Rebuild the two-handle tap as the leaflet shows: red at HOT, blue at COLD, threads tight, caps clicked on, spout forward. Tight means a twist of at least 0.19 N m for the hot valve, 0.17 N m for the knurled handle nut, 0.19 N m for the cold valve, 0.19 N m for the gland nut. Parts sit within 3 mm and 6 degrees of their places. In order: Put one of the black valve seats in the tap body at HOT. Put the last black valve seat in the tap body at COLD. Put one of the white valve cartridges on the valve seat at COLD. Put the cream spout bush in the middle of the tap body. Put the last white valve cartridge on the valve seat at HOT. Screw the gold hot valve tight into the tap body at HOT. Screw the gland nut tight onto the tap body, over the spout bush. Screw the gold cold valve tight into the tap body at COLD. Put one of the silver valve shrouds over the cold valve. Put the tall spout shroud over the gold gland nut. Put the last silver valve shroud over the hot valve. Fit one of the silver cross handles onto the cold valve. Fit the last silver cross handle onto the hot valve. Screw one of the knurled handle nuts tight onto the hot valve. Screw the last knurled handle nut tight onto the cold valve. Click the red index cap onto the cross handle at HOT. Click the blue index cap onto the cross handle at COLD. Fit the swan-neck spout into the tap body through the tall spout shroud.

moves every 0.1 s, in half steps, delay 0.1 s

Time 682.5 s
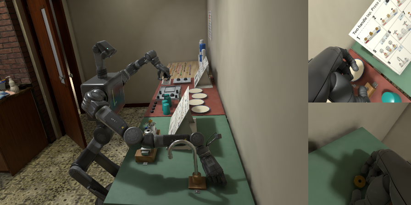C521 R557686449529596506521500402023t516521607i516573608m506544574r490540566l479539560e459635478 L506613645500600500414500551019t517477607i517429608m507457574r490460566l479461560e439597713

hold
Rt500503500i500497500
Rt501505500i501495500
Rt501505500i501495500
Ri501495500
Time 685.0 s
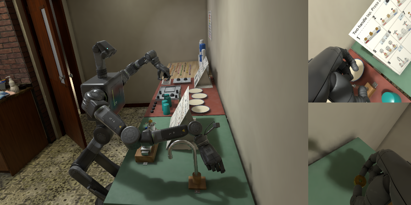C521 R556668452529595506523500403010t517529607i518563608m506545563r490541556l479540551e457630472 L506613645500600500414500551019t517477607i517429608m507457574r490460566l479461560e439597713

R473404555502486501500e490476477
R471410564502484501500e494476479
R466418570502482501500
R464426576502482501500
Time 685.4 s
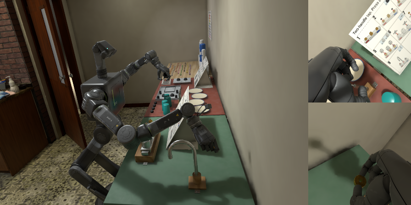C521 R551648463529595509532500405010t517529607i518563608m506545563r490543556l478541551e454626467 L506613645500600500414500551019t517477607i517429608m507457574r490460566l479461560e439597713

R462432582500480500500
R461438587500478500500
R459444588502478501500
R458450593502478501500
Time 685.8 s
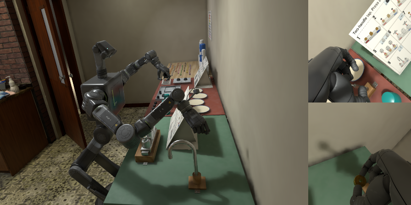C521 R542633483527595513546499411010t517529607i518563608m506545562r490543556l478541551e455624467 L506613645500600500414500551019t517477607i517429608m507457574r490460566l479461560e439597713

R456456596502476501500e517486511
R456460596502476501500e520484514
R456464596502476501500e519472508
R456470598502476501500e519454502
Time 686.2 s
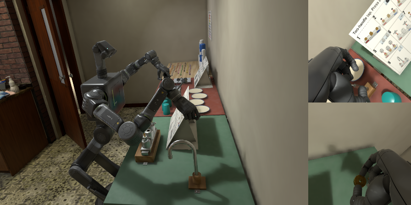C521 R535625500525595517558499419010t517529607i518563608m506545562r490543556l478541551e458622468 L506613646500600500414500551019t517477607i517429608m507457574r490460566l479461560e439597713

R456474598502476501500e518440499
R453480599502476501500e519438502
R452484600502474501500e521436509
R453488599502474501500e521434515
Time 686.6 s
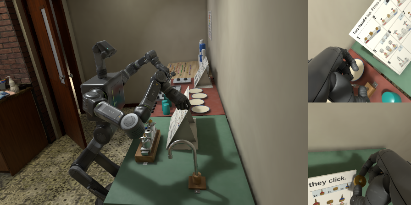C521 R526620521522595521571499430010t517529607i518563608m506545562r490543556l478541551e461611469 L506613646500600500414500551019t517477607i517429608m507457574r490460566l479461560e439597713

R455494600502474501500e524432522
R454500602502476501500e526432529
R453506599502476501500e525436536
R455512597502476501500e529462544
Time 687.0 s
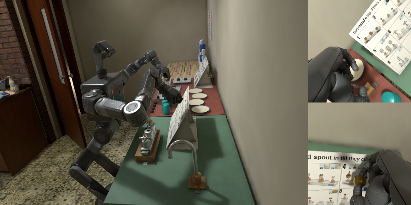C521 R516619543517595524583499444010t517529607i518563608m506545562r490543556l478541551e466597473 L506613646500600500414500551019t517477607i517429608m507457574r490460566l479461560e439597713

R456524596502476501500e534494556
R457536591500476500500e535512559
R463552581500478500500
R469564567500482500500
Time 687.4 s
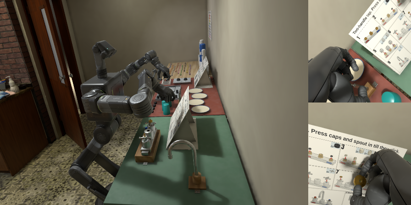C521 R506625566512596527592499461010t517529607i518563608m506545562r490543556l478541551e475595486 L506613646500600500414500551019t517477607i517429608m507457574r490460566l479461560e439597713

R479562542502490501500
R489546517
R496524502
hold
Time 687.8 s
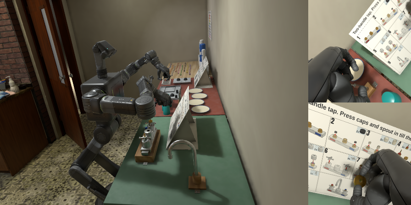C521 R503636574510596527594500466010t517529607i518563608m506545562r490543556l478541551e477601490 L506613646500600500414500551019t517477607i517429608m507457574r490460566l479461560e440597713

hold
hold
B499497500
B497490501
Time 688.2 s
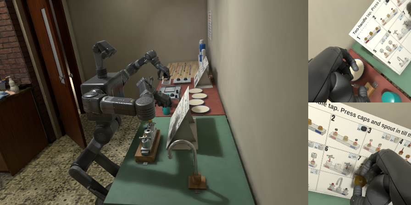C521 R503637574510596528594500466010t517529607i518563608m506545562r490543556l478541551e476602490 L506613646500600500414500551019t517477607i517429608m507457574r490460566l479461560e439597712

R498498496 B493478501
B490467502
B487457502
B485449503
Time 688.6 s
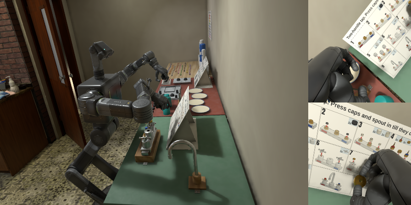C521 R496637562510596528594500467010t517529607i518563608m506545562r490543556l478541551e470602477 L499613634500600500414500551019t517477607i517429608m507457574r490460566l479461560e433596700

B483443503
B482440504
B481438504
B482439504
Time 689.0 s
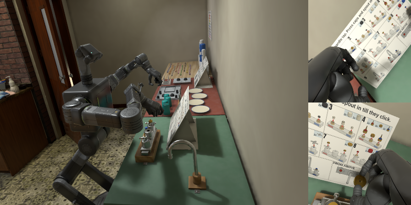C521 R485637542509596528595500468010t517529607i518563608m506545562r490543556l478541551e462602461 L488613613500600500413500550019t517477607i517429608m507457574r490460566l479461560e422596683

B482442503
B484447503
B486455502
B489464502
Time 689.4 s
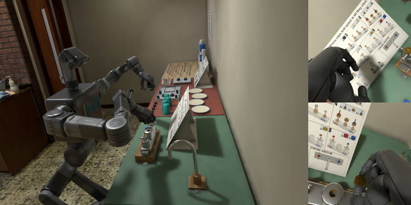C521 R472637518509595528595500469010t517529607i518563608m506545562r490543556l478541551e449602434 L474613589500600500413500549019t517477607i517429608m507457574r490460566l479461560e406597655

B492474502
B496486501
hold
hold
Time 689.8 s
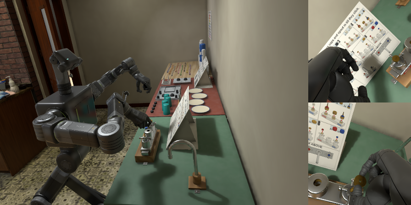C521 R469637511509595528595500469010t517529607i518563608m506545562r490543556l478541551e446602428 L470613582500600500413500549019t517477607i517429608m507457574r490460566l479461560e402597648

hold
hold
hold
hold
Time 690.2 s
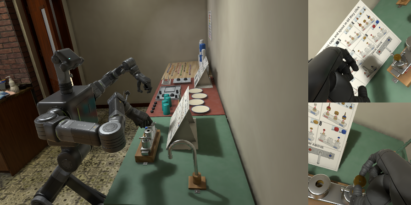C521 R470637512509596528595500469010t517529607i518563608m506545562r490543556l478541551e446602428 L471613584500600500413500549019t517477607i517429608m507457574r490460566l479461560e402597649

hold
hold
hold
hold
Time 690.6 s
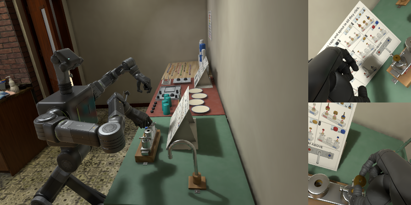C521 R469637512509596528595500469010t517529607i518563608m506545562r490543556l478541551e446602428 L471613583500600500413500549019t517477607i517429608m507457574r490460566l479461560e402597648

R501516496
R504534495
R504546495
R503546497
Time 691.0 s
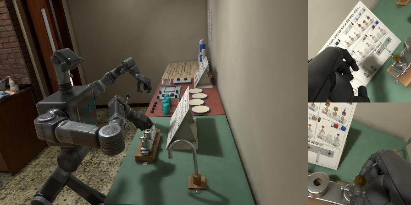C521 R470642512509596528595500469010t517529607i518563608m506545562r490543556l478541551e445604427 L471613583500600500413500549019t517477607i517429608m507457574r490460566l479461560e402597649

R501530498
hold
hold
hold
R492498494
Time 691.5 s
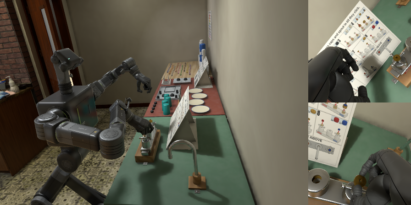C521 R470647512509596528595500469010t517529607i518563608m506545562r490543556l478541551e445608427 L471613583500600500413500549019t517477607i517429608m507457574r490460566l479461560e402597649

R489498491
hold
hold
hold
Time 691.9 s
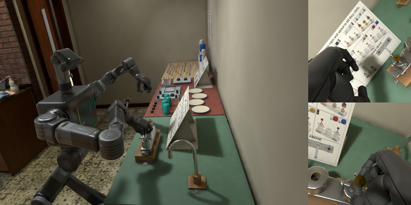C521 R469647511509596528595500469010t517529607i518563608m506545562r490543556l478541551e444608426 L471613583500600500413500549019t517477607i517429608m507457574r490460566l479461560e402597649

R498500499
R498502499
R498504499
R500506497
R500508497
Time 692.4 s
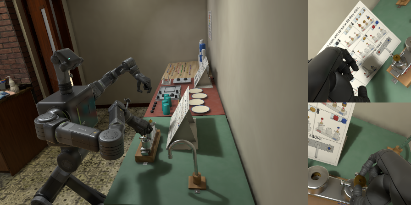C521 R469648511509596528595500469010t517529607i518563608m506545562r490543556l478541551e444609426 L471613583500600500413500549019t517477607i517429608m507457574r490460566l479461560e402597649

R500508497
R500498497
hold
hold
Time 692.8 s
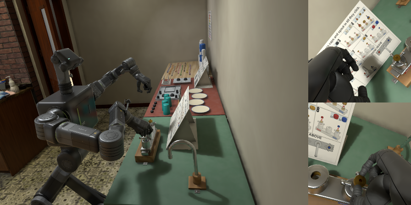C521 R469649511509596528595500469010t518529607i518563608m506545562r490543556l478541551e444609426 L471613584500600500413500549019t517477607i517429608m507457574r490460566l479461560e402597649

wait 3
Rt499507497i502490495
Rt499511495i503486493m500500501l500500501
R498500496t499512494i503484492
R498502496t500514493i503484491
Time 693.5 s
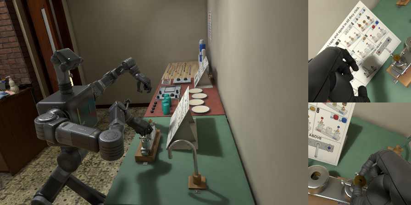C521 R469649511509596528595500469009t517529607i518563608m506545563r490543556l478541551e444609426 L471613583500600500413500549019t517477607i517429608m507457574r490460566l479461560e402597649

R500504497
Rm500500499
R501500498
R500500500
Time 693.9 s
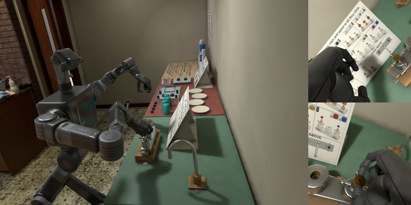C521 R469649511509596528595500469009t516530607i521562609m506545563r490543556l478541551e444609426 L471613583500600500413500549019t517477607i517429608m507457574r490460566l479461560e402597649

R499502502
R497502500
R497502497
hold
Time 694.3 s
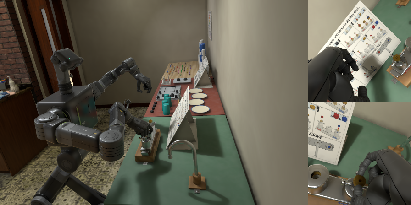C521 R469650511509596528595500469009t516530607i521563609m506545562r490543556l478541551e444610426 L471613583500600500413500549019t517477607i517429608m507457574r490460566l479461560e402597649

R498500496t502513494l501500500
R499500494
R501502496
R500502497
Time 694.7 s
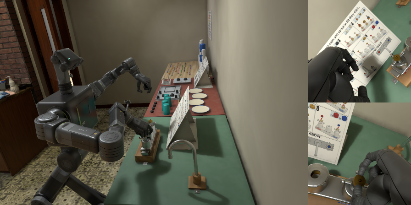C521 R469650511509596528595500469009t517530607i521562609m506545562r490543556l478541551e444610426 L471613583500600500413500549019t517477607i517429608m507457574r490460566l479461560e402597649

R500502500
hold
hold
hold
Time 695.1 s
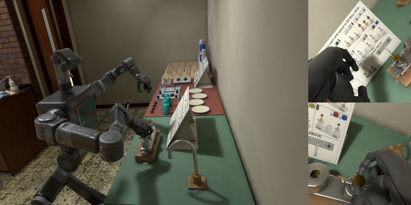C521 R469651511509596528595500469009t517530607i521562609m506545562r490543556l478541551e444611426 L471613583500600500413500549019t517477607i517429608m507457574r490460566l479461560e402597649

Rt503513493
R498502499
R498506499
R500510497
R500508497
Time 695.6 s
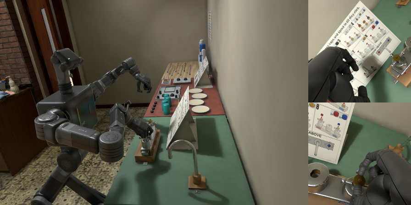C521 R469652511509596528595500469009t518530607i521563609m506545562r490543556l478541551e444611426 L471613583500600500413500549019t517477607i517429608m507457574r490460566l479461560e402597649

hold
R500498500
hold
hold
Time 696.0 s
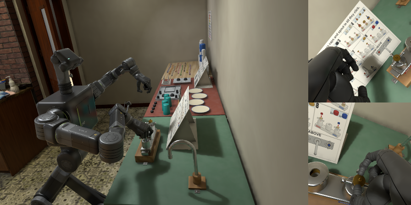C521 R469652511509596528595500469009t518530607i521563609m506545562r490543556l478541551e444611426 L471613583500600500413500549019t517477607i517429608m507457574r490460566l479461560e402597649

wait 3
Rt501507497i499491496
Rt501500500i500499500
Rt500499500i500501500
Rt500498500i501502500
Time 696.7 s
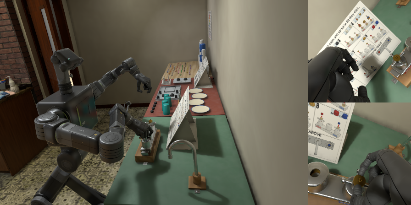C521 R469652511509596528595500469010t518529607i521564609m506545562r490543556l478541551e444611426 L471613583500600500413500549019t517477607i517429608m507457574r490460566l479461560e402597649

Rt500497500i501502500
Rt500497500i500502500
Rt499494499i498507499m500499504r500498504l500499501
Rt499497500i497505499m500499506r500499503l500498505
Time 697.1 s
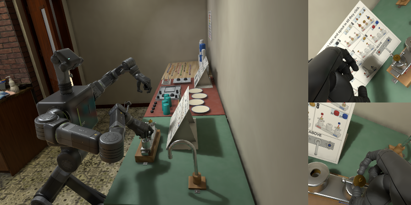C521 R469652511509596528595500469016t518525607i521567609m506544563r490543557l478541551e444611426 L471613583500600500413500549019t517477607i517429608m507457574r490460566l479461560e402597649

Rt499498500i497503499m500501507r500498507
Rm500500506r500500504
R500498497498498499500i498500500m500500505r500500504l501500502
R500498497494492501500i499500500m500499504r500500502l501500502
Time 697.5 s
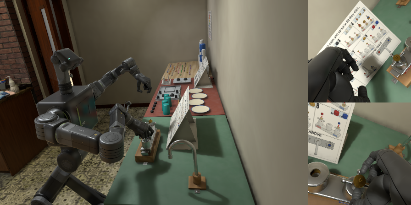C521 R469652511509596528595500469019t517523607i518570608m506544571r490541562l478539556e444611426 L471613583500600500413500549019t517477607i517429608m507457574r490460566l479461560e402597649

R500498497490484500500r500500502
R500498497486476501500l500500502
R500500497483472502500r500499501
R501498498483472502500r500499501
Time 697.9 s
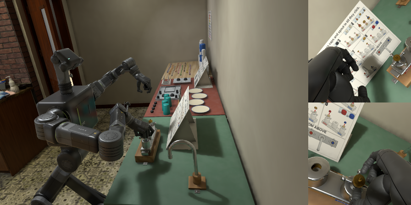C521 R469652510505598519599498485019t517523607i517570608m506543574r490541565l478539559e444608425 L471613583500600500413500549019t517477607i517429608m507457574r490460566l479461560e402597649

R500498500484472500500r500499501
R498498499484470500500
R498500499483472502500
R500500497483474502500e503474503
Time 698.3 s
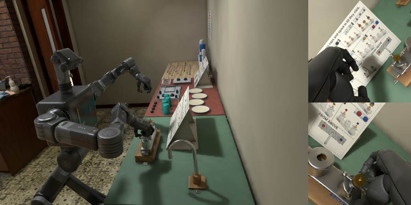C521 R469652510501600508600499506019t517523607i517570608m506543574r490540566l478539559e444605425 L471613583500600500413500549019t517477607i517429608m507457574r490460566l479461560e402597649

R498498499487478500500
R498496499491484498500
R498500499494468501500
R501500498499432502500
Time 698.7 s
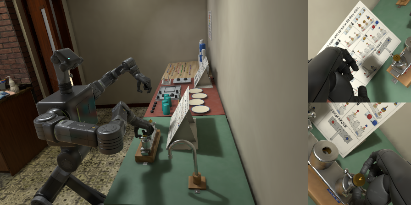C521 R469652510500600500598500519019t517523607i517570608m506543574r490540566l478539559e445601425 L471613583500600500413500549019t517477607i517429608m507457574r490460566l479461560e402596649

R503498497500410500500
R501496496501406498500e472478446
R501496498503412500500
R502498501502418501500
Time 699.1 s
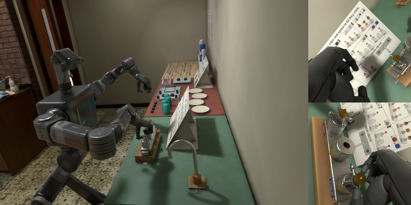C521 R469653510500600499569501573019t517523607i517570608m506543574r490540566l478539559e439599415 L471613583500600500413500549019t517477607i517429608m507457574r490460566l479461560e402596649

R502498501502420501500
R502498501503420500500
R500498500503418500500e512516520
R498498499502414501500
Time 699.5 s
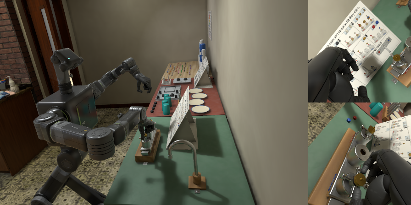C521 R469653510500600499518500598019t517523607i517570608m506543574r490540566l478539559e439599414 L471613584500600500413500549019t517477607i517429608m507457574r490460566l479461560e402597649

R500498500500406500500
R499500502500398500500e531526569
R497498500500394500500
R497498500500392500500
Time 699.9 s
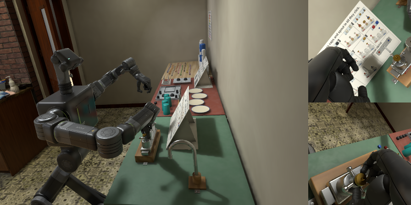C521 R469652511500600500451500587019t517523607i517570608m506543574r490540566l478539559e444604423 L471613583500600500413500549019t517477607i517429608m507457574r490460566l479461560e402597649

R497500500500392500500e531496602
R497498500500394500500
R496498499498392499500e517482599
R495500496498392499500t500502500i500498500e513464595
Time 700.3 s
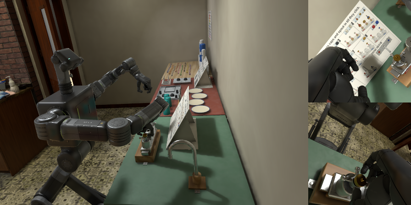C521 R469653511499600501402499518019t517523607i517570608m506543574r490540566l478539559e451604447 L471613583500600500413500549019t517477607i517429608m507457574r490460566l479461560e402597649

R497498497497392497500t501505500i501495500
R498496496497396497500i501495500e500468570
R498498496498426499500i500495500
R498498496t500502500i500495500
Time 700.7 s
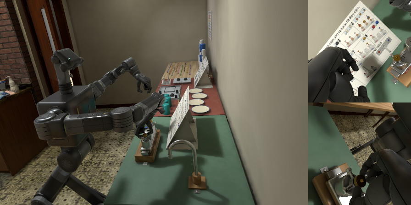C521 R468652511499600500411500455012t517527607i518566608m506543574r490540566l478539559e452598459 L471613584500600500413500549019t517477607i517429608m507457574r490460566l479461560e403597648

R498500496498494499500i500495500
Rt499499499i500498499
Rt500504497i501496497m500500498r500500499l501500499
Rt501508496i502492495m500500497r500500497l501500497
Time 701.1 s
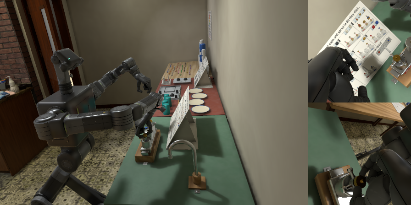C521 R468652511500600500414500449011t517527607i518563608m506543574r490540566l478539559e452597461 L471613583500600500413500549019t517477607i517429608m507457574r490460566l479461560e403597648

Rt501510496i502491495m500500497
Rt501510496i502488495m500500497r500500497
Rm500500497r500500497l500500498
Rm500500497l500500498
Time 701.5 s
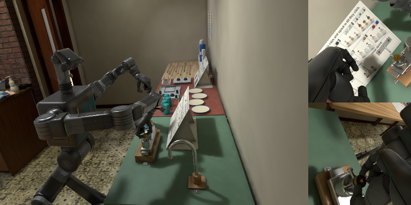C521 R468652511500600500414500449009t517529606i518563608m506544570r490540562l479539556e452597461 L471613584500600500413500549019t517477607i517429608m507457574r490460566l479461560e403597648

R501500496m500500497r500500497l500501498
hold
Rm500500497r500501497l500501498
hold
R500500497501518498500
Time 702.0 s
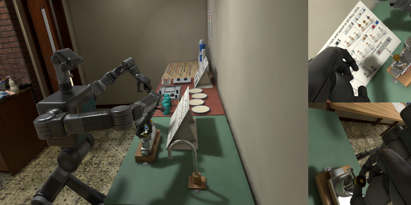C521 R468652511500600500414500449009t517529607i518563608m506544566r490540559l479541553e452597461 L471613584500600500413500549019t517477607i517429608m507457574r490460566l479461560e403597648

R500502497501558498500i502488494m500501498r499501499l500501498e501508473
R503502497500594500500
R503502497502608501500e497514428
R504502495502612501500m500501499r500501499
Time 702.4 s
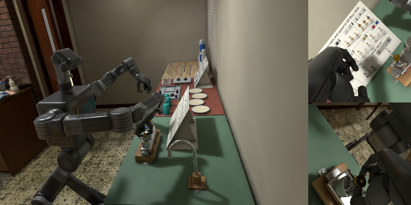C521 R469652511500600500401500483009t517529607i518563608m506544563r490541557l478542551e452599455 L471613583500600500413500549019t517477607i517429608m507457574r490460566l479461560e403597648

R504502495500612500500e486508403
R504502495500612500500
R503502493501614498500e472494395
R503502493503614500500e467484401
